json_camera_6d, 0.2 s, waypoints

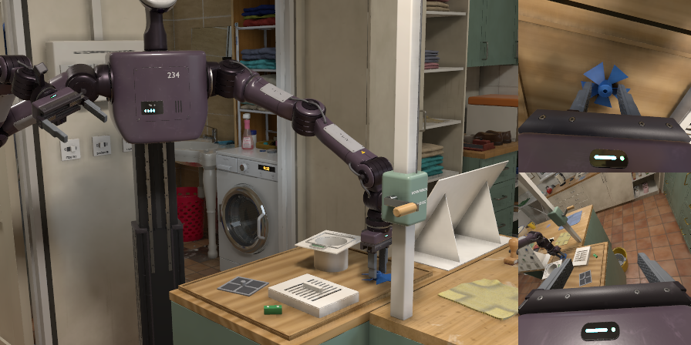R -421 -110 1491, 77 54 -34, -60 45 -66, 110. L 330 274 1732, 2 98 20, -66 16 -73, 43. Base. Camera 648, -2 -98 -20
{"right": {"position": [-0.421, -0.110, 1.491], "rotation": [0.204, -0.713, -0.671, -0.604, 0.448, -0.659], "gripper": 0.110}, "left": {"position": [0.330, 0.274, 1.732], "rotation": [0.750, 0.113, -0.652, -0.661, 0.161, -0.733], "gripper": 0.043}, "base": [0.000, 0.000, 0.000]}

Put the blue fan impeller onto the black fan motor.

{"right": {"position": [-0.421, -0.110, 1.491], "rotation": [0.204, -0.712, -0.672, -0.603, 0.449, -0.659], "gripper": 0.110}, "left": {"position": [0.329, 0.275, 1.732], "rotation": [0.750, 0.113, -0.652, -0.661, 0.162, -0.733], "gripper": 0.003}, "base": [0.000, 0.000, 0.000]}
